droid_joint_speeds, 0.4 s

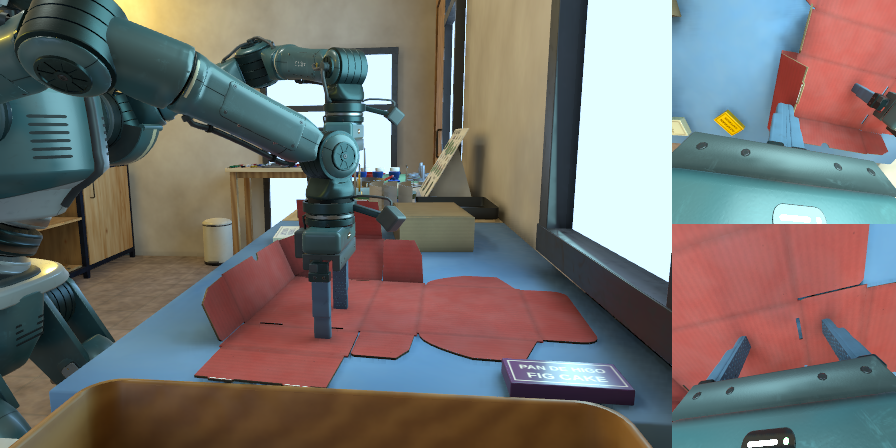R joints 103 13 -126 69 -64 65 47, 556 -97 15, 1 0 -100, -1 -100 0, 100. L joints 114 22 -116 76 -64 82 -135, 534 125 148, -1 1 -100, -3 -100 -1, 0. Torso joints 347. Base. Camera 690 -740 250, -19 97 -17, 98 19 -1

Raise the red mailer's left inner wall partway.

[0.09, 0.03, 0.03, 0.09, -0.06, 0.01, -0.15, 0.46, 0.05, -0.09, 0.03, -0.03, 0.04, 0.04, 0.06, 0.64, -0.001, 0.000, 0.000, 0.000]
